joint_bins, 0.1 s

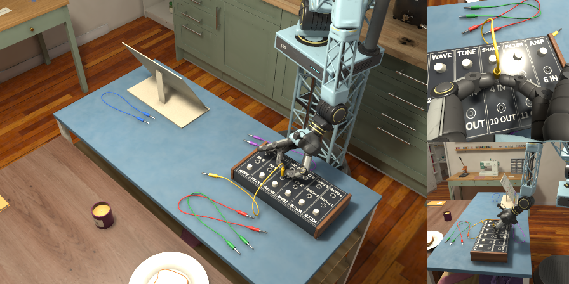R joints -55 42 1 128 61 -41 80, 531 412 94, 72 4 -70, 2 -100 -3, 5, tips 0 -17 159, 30 121 160, 0 11 161, -30 126 155. Torso joints 591. Base. Camera 1332 1197 1325, -38 -60 -70, -84 54 0

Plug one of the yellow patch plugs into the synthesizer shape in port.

128 128 128 128 128 128 128 0 128 128 128 128 128 128 128 128 128 128 128 128 128 128 128 128
